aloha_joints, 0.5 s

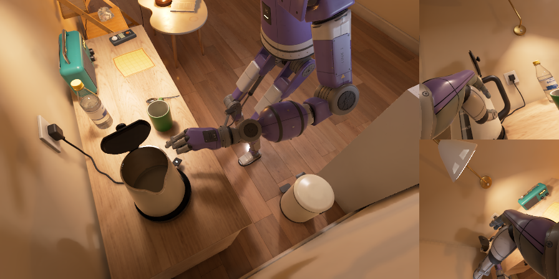R joints 131 43 -42 135 -93 90 -17, 346 -8 606, 27 93 -24, 84 -35 -43, 96, tips 15 -12 123, 21 106 124, 4 106 125, -13 107 122. L joints 10 36 -1 105 -27 3 76, 523 280 127, 75 -31 -59, -63 -6 -77, 18, tips 15 -24 124, 15 -70 125, 7 -43 74, -10 -40 66. Torso joints 455. Camera 563 618 702, -21 -47 -86, -90 44 -1
[0.175, 0.628, -0.011, 1.826, -0.478, 0.056, 1.328, 0.18, 0.015, -0.024, 0.124, 0.015, -0.070, 0.125, 0.007, -0.043, 0.074, -0.010, -0.040, 0.066, 2.284, 0.745, -0.735, 2.356, -1.622, 1.571, -0.290, 1.00, 0.015, -0.012, 0.123, 0.021, 0.106, 0.124, 0.004, 0.106, 0.125, -0.013, 0.107, 0.122, 0.455]

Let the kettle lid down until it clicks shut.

[0.219, 0.568, -0.127, 2.308, -0.595, -0.697, 1.111, 0.22, 0.015, -0.021, 0.124, 0.015, -0.072, 0.125, 0.007, -0.043, 0.074, -0.010, -0.040, 0.065, 2.286, 0.744, -0.735, 2.355, -1.621, 1.572, -0.291, 1.00, 0.015, -0.012, 0.123, 0.021, 0.106, 0.124, 0.004, 0.106, 0.125, -0.013, 0.107, 0.122, 0.455]
